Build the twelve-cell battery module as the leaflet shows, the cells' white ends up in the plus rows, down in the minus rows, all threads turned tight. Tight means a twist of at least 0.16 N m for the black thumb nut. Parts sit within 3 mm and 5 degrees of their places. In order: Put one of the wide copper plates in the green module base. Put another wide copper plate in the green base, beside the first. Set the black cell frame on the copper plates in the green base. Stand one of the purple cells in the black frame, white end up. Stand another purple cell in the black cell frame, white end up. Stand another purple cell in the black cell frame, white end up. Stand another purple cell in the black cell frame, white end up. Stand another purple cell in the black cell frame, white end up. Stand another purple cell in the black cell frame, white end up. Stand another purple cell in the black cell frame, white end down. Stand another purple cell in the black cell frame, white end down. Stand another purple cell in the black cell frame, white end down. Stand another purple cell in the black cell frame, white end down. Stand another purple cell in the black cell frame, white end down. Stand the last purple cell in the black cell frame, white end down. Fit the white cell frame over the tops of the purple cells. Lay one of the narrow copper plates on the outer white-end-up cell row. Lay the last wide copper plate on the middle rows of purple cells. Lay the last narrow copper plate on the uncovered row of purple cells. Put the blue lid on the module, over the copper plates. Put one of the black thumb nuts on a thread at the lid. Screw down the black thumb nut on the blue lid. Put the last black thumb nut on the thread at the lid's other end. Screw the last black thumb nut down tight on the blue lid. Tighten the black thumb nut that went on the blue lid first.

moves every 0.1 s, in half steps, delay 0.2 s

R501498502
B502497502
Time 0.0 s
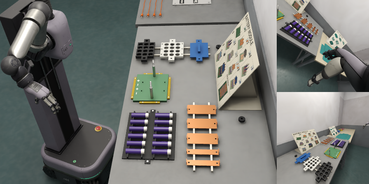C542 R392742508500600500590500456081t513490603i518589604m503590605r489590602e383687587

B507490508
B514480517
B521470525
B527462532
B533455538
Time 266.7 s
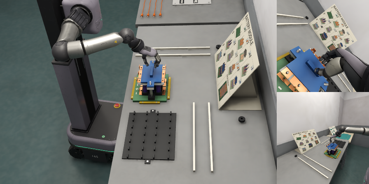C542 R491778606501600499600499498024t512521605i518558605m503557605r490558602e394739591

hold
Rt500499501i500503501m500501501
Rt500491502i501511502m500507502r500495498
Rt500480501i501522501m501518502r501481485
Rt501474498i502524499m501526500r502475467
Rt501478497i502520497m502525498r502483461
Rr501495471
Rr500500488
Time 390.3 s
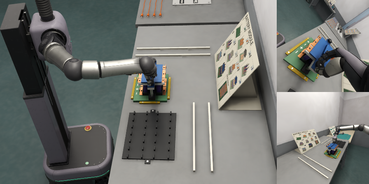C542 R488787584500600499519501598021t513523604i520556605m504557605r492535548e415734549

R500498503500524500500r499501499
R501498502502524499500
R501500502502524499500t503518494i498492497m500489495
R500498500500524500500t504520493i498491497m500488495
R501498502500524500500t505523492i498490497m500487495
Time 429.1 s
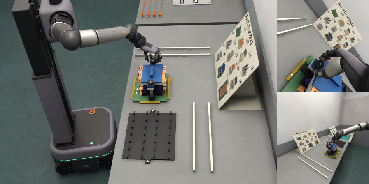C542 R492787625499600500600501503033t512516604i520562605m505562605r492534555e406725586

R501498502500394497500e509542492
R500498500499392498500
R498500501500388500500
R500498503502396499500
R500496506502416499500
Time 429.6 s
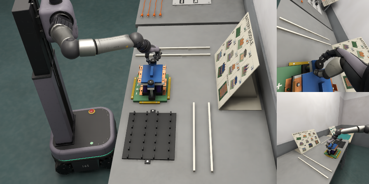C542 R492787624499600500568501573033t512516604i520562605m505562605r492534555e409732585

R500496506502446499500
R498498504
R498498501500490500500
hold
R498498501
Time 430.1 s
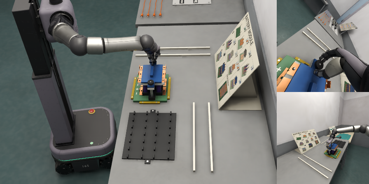C542 R493787625500600501534499594033t512516604i520562605m505562605r492534555e416731588

Rt500501500m500499500
R497500503499500498500t500505500i500495500m500495500
R496500501
R493500501497498500500t500505500i500495500m500495500
Rt500505500i500495500m500495500
R496498501t501501500i499499500m500498500
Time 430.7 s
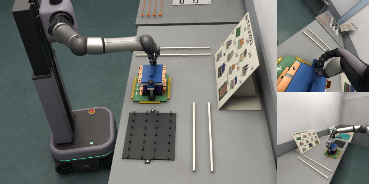C542 R492787625500600500533500594025t512520605i520558605m505558606r492534555e415731588

Rt502510497i499495498m500494497r500500499
Rt502519494i498491497m500490496r500500497
Rt503523492i498488497m499488495
Ri498488497
Rt502522493i499487497m500487495r500500498
R498498501499506498500t501514496i499491498m501490497r500500498
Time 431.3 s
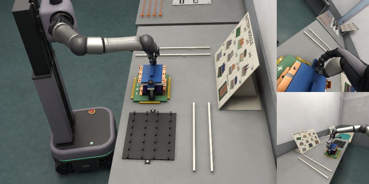C542 R492787625500600499533501595021t513523604i520557605m504558605r492534552e415731588

R498498501502512499500r500500498
R498498501502520499500r500500498
R498498501500522500500m499490496r500501498
R498498501499524498500t501517495i499490497m499489496r500501498
R497498500499524498500t503520494m499487495r500501498
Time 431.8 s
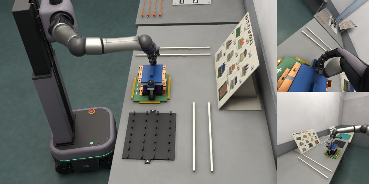C542 R492787625500600500541500591022t512523604i520556605m506558606r492534549e413732587

R499498498500524500500t503517494i498491497m500489495
R499498498500524500500t504520493i498491497m499487495r500501499
R500498500500524500500t506522492i498489496m499486494
R500498500500524500500i498489497m499485494r500501499
R500498500500524500500
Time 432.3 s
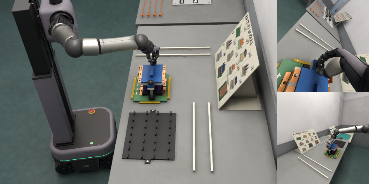C542 R492787625501600500556500583021t509524604i521555605m505558606r492536547e410732585

R500498500500524500500t508521493
R500498500500520500500
hold
Rt510521493
hold
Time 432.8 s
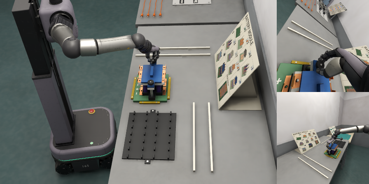C542 R492787625500600500568500574020t508524604i521555605m506558606r491536547e408732584

Rt511522493
hold
R500498497499506498500t512522493e497508497
R500498497499514498500
R500498497499520498500
R502498499500524500500t512522492
R498498501500494500500
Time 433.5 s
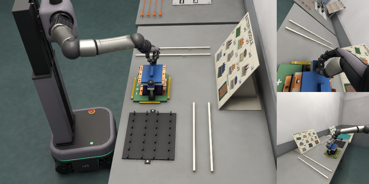C542 R492787625501600500572500570020t509524604i521555605m506559606r491536547e407733584

R500498500500488500500
Rt513522491i497490496m499484493
hold
hold
R498498501t508513496i498493498m499490497
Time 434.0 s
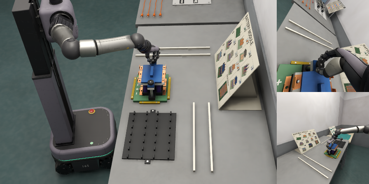C542 R492787625501600500570500572021t510523604i521555605m506559606r491536547e407732584

Rt501502500i500499500m500498500
Rt500499500i500501500m500501500
Rt500498500i500503500m500502500
Rt500497500i500504500m500503500
Rt501493500i500506500m500505499r500499501
Rt502489500i499511500m500510499r500499504
Ri499509500m499506499r500498505
Ri499505500m499502500r500498505
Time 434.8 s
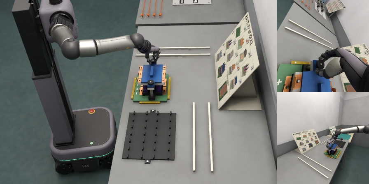C542 R492787625501600500570500571032t510518604i522561605m506564605r492536547e407732584

Rt501498500i499501500r500499505
hold
hold
R498490501r500500501
R498472501
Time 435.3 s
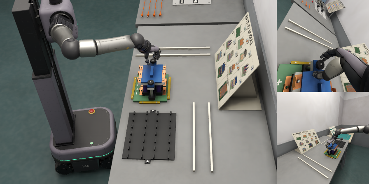C542 R492787625501600500570500571045t512510604i520568605m505568605r492534555e407732584

R495448497
R480424486
R461410470
R439412453
R427424442
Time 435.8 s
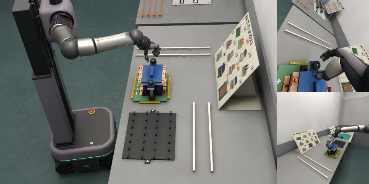C542 R490778623501600500570500571045t512510604i520568605m505568605r492534555e403733583

R427440442
R441454453
R464474473
hold
hold
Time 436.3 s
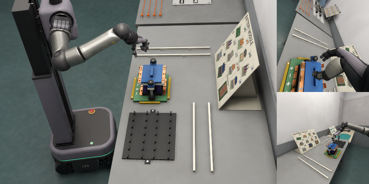C542 R476764612502600500570499571045t512510604i520568605m505568605r492534555e394747579

hold
hold
hold
hold
hold
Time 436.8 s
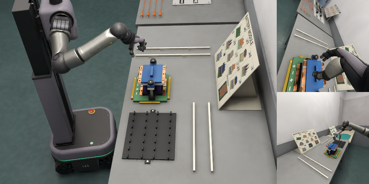C542 R475763611501600500570500571045t512510604i520568605m505568605r492534555e393747579

hold
hold
hold
hold
hold
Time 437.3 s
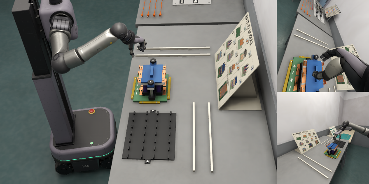C542 R475763611501600500570500571045t512510604i520568605m505568605r492534555e393747579

done
